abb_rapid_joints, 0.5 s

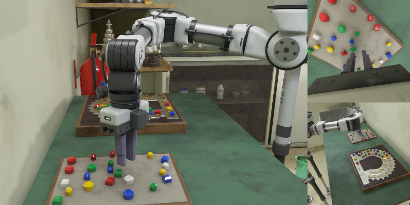R joints 40 98 -95 111 95 -83 -65, 688 126 56, 0 0 -100, -69 -72 0, 22. Torso joints 595. Base. Camera 743 753 364, -17 -94 -28, -98 18 1
MoveAbsJ [39.5,97.8,-94.8,111.2,95.4,-82.8,-65.1], vmax, fine, tool0;
g_MoveTo 21.9;
Set_torso [595.2];
Set_base [0.0,0.0,0.0];

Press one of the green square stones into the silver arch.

MoveAbsJ [38.5,96.9,-94.3,109.0,95.0,-83.6,-86.8], vmax, fine, tool0;
Set_base [-0.1,-0.1,0.0];
